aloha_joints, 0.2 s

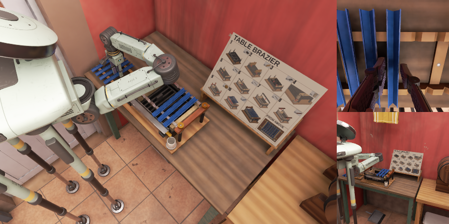R joints 13 103 -88 129 102 -83 100, 448 294 39, 0 0 -100, 27 -96 0, 29. Torso joints 618. Base. Camera 281 -621 1022, 25 48 -84, 89 -46 0
[0.221, 1.804, -1.535, 2.257, 1.775, -1.451, 1.753, 0.24, 0.618, 0.000, 0.000, 0.000]

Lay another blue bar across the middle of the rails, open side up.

[0.221, 1.804, -1.535, 2.258, 1.775, -1.451, 1.753, 0.14, 0.618, 0.000, 0.000, 0.000]
